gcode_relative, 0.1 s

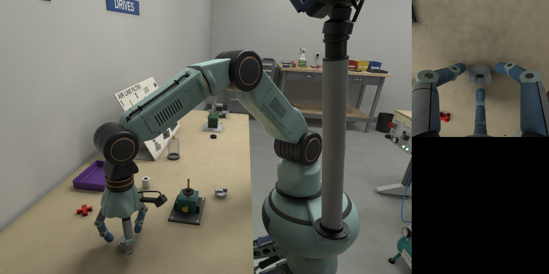R 417 384 26, 0 0 -100, 41 91 0, 59, tips 0 -37 147, 32 19 147, -33 19 147. Base. Camera 176 834 497, 11 -92 -38, -99 -14 4

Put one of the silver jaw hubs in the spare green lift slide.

G91 G1 X0.0 Y0.0 Z-2.8 A0.0 B0.0 C0.0 S59.2
